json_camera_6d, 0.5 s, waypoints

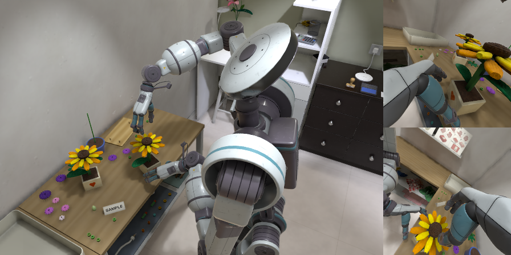R -225 -11 1492, 1 77 64, -48 56 -67, 72, tips 21 12 153, 34 104 155, 9 104 155. L -182 227 1618, -48 15 86, 76 -42 50, 119, tips 21 11 153, 30 -128 154, 5 -128 155. Base. Camera 1271, 0 -77 -64
{"right": {"position": [-0.225, -0.011, 1.492], "rotation": [0.877, 0.302, -0.373, -0.480, 0.565, -0.671], "gripper": 0.072, "thumb": [0.021, 0.012, 0.153], "index": [0.034, 0.104, 0.155], "middle": [0.009, 0.104, 0.155]}, "left": {"position": [-0.182, 0.227, 1.618], "rotation": [-0.435, -0.897, -0.083, 0.762, -0.415, 0.496], "gripper": 0.119, "thumb": [0.021, 0.011, 0.153], "index": [0.030, -0.128, 0.154], "middle": [0.005, -0.128, 0.155]}, "base": [0.000, 0.000, 0.000]}

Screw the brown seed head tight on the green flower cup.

{"right": {"position": [-0.226, -0.011, 1.491], "rotation": [0.877, 0.302, -0.373, -0.480, 0.565, -0.671], "gripper": 0.072, "thumb": [0.021, 0.011, 0.153], "index": [0.034, 0.104, 0.155], "middle": [0.009, 0.104, 0.155]}, "left": {"position": [-0.176, 0.230, 1.609], "rotation": [-0.435, -0.897, -0.083, 0.762, -0.416, 0.497], "gripper": 0.118, "thumb": [0.021, 0.011, 0.153], "index": [0.030, -0.128, 0.154], "middle": [0.006, -0.127, 0.154]}, "base": [0.000, 0.000, 0.000]}
